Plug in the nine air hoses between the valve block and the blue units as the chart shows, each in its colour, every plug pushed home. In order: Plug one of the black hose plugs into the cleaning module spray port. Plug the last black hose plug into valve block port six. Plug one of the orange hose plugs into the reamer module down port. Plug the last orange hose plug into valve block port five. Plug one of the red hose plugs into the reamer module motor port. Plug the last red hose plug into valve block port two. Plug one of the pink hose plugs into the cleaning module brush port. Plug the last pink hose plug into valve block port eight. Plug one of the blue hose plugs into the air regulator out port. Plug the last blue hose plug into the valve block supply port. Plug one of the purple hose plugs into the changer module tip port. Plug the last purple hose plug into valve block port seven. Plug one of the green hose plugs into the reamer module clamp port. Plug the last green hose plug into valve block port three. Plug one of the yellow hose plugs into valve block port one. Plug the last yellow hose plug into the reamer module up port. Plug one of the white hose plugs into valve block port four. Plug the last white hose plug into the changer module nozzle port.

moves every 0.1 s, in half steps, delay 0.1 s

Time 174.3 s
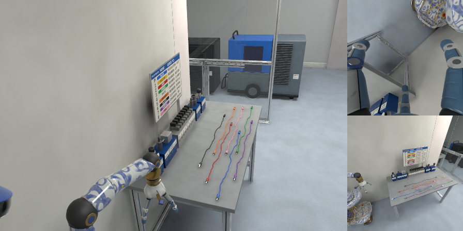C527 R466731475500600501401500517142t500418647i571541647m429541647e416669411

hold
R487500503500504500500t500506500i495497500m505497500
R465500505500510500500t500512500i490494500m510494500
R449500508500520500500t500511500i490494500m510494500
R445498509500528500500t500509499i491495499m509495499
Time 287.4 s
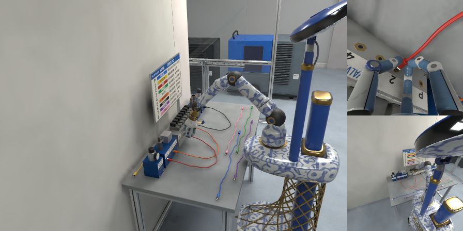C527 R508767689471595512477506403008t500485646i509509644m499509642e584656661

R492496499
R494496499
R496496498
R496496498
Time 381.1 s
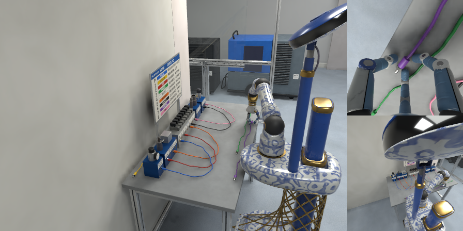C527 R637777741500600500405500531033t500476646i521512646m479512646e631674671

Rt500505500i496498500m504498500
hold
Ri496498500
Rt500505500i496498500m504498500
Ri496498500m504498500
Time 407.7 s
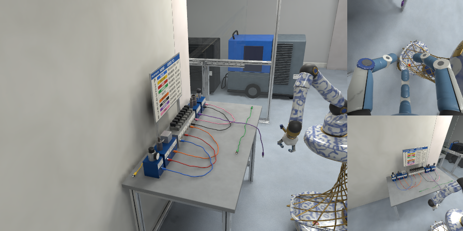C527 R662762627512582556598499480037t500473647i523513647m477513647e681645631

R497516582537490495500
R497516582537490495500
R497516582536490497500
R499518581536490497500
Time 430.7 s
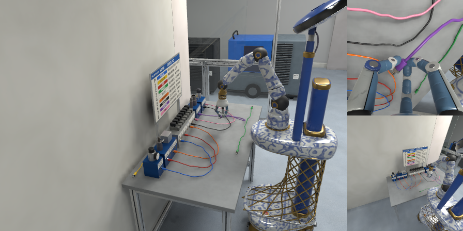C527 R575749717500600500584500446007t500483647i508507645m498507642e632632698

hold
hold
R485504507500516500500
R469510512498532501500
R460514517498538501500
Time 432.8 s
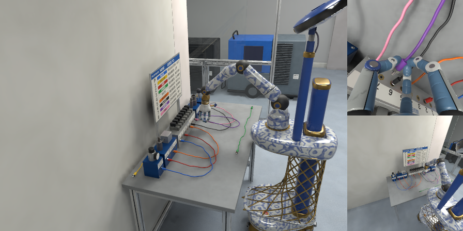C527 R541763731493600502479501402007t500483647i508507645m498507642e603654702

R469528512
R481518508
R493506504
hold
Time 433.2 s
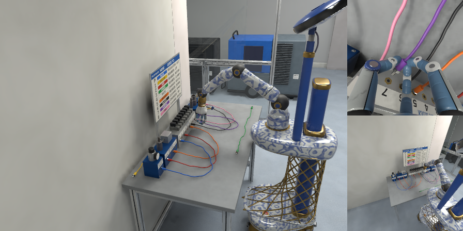C527 R535768734493600503472501404007t500483647i508507645m498507642e600659703

hold
hold
hold
R500498500
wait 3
R481498505496492493500
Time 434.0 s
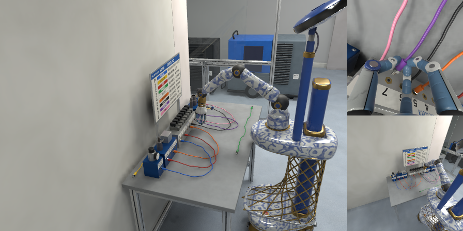C527 R535768734493600503472501404007t500483647i508507645m498507642e600659703

R465496511495486484500
R468500511496490488500
R479500506
R489498506
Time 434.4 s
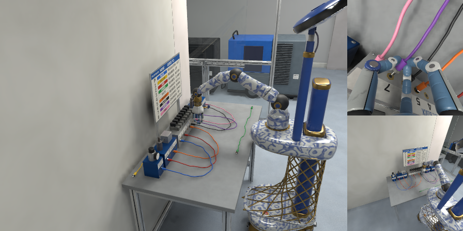C527 R530768735500600500478500402007t500483647i508507645m498507642e595668705

R491500505501500502500
R493502504505500509500
R493500501507500515500
R493498501504500512500
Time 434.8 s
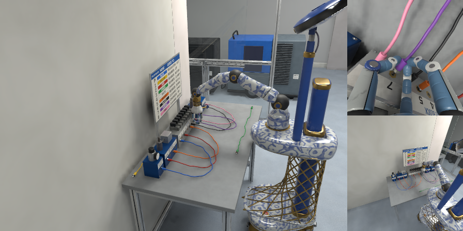C527 R528768736496600502479501402007t500483647i509507645m498507642e596666705

R496498501
hold
hold
R497494500506502513500
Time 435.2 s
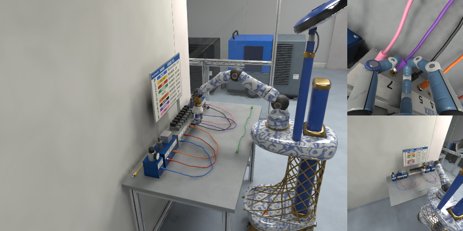C527 R528768736493600503479502402007t500483647i509507645m498507642e597665705

R499492498510502525500
R502490499511502530500
R500492500511502530500
R500492500510500528500
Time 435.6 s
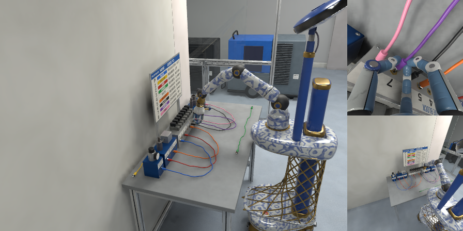C527 R528768736477597510477504403007t500483647i509506645m498506642e602657703

R497492500510500525500
R491492502504500507500
R485492504497500490500
R479492506496500488500
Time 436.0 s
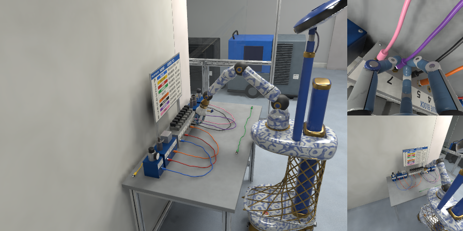C527 R528767736469594513476506403007t500483647i509506645m498506642e603656703

R481494505
R479494506
R476494509
R477494506
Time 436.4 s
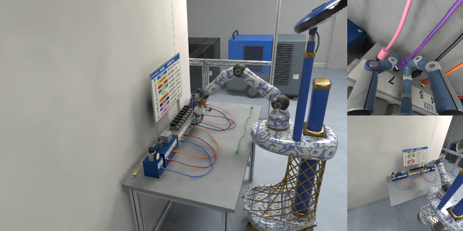C527 R526767737473596511476505403007t500483647i509506645m499506641e601658704

hold
R490494500
R499494498
R502494499
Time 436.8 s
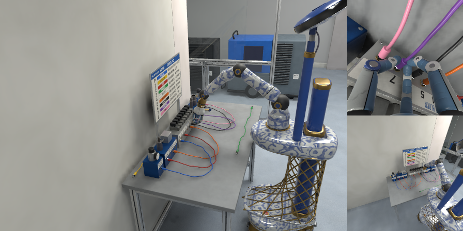C527 R526767737472595512477505403007t500483647i509506645m499506642e602658704

R504494499
hold
R503496497
hold
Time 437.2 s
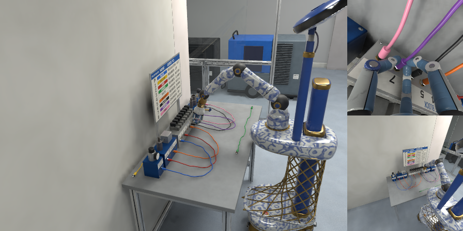C527 R526767737472595512476505403007t500482647i508506645m498506642e602657704

hold
R502498499
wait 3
Rt500532479i468480470m524482476
R503494500t500521488i479487484m513489489
Rt500506497i499498498m495500501
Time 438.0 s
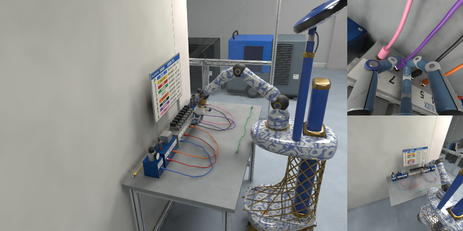C527 R526767737472595512476505403007t500482647i508506645m498506642e602657704

Rt500497499i509504501m485505504
R502496499i510504501m484505504
Ri511504502m483505505
Rt500499500i506502501m484503503
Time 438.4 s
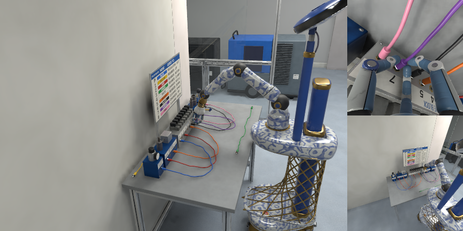C527 R527767737472595512477505403019t500480646i516509646m490511645e602657704

Ri501500501m485502503
Ri499500500m486501502
Rm486500502
Rm487499502
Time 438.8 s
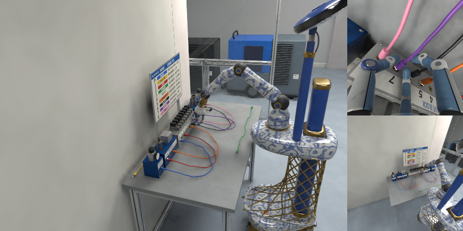C527 R527767737471595512477505403026t500479646i519511647m484513647e603656704

hold
Rm488498501
hold
hold
Rm488498501
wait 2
R506476495497496497500t500496501i503502500m484501500
R523454484498488494500
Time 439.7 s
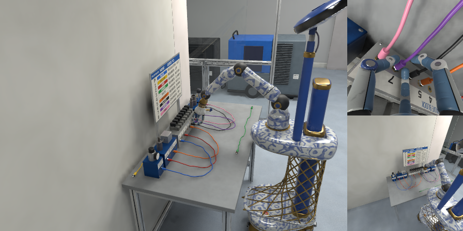C527 R527767736471595512478505403026t500479646i518511647m481510647e604655704

R545448463496478493500t500497500m487502500
R558454445495470491500m500502500
R562466431497464490500m509501500
R562478421498462488500m511500500
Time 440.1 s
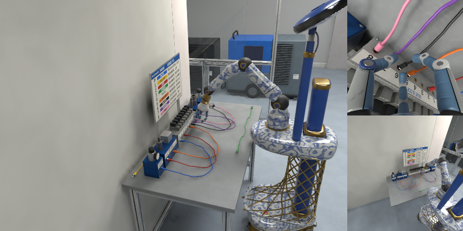C527 R537757728473596506496505400039t500475646i521513647m469512647e614644702

R560488415497462490500
R557492415498462491500
R556498413500460490500
R556500413500460490500
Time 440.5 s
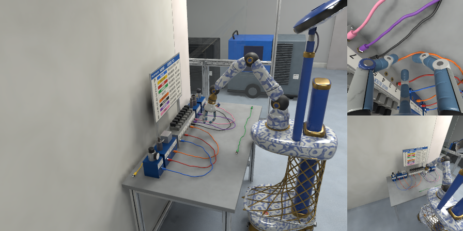C527 R549754710478598499523504403033t500475646i521513647m478512647e621637697

R554502412500462490500
R556502410500462490500
R554504412501462492500
R553504413501462492500
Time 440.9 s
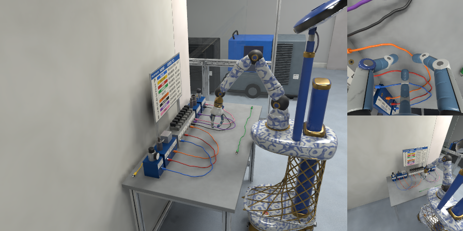C527 R560755691485599495549503413033t500475646i521513647m479512647e624632691

R553502413502462490500
R553502413504462492500
R553506413504462492500
R553506413504462492500
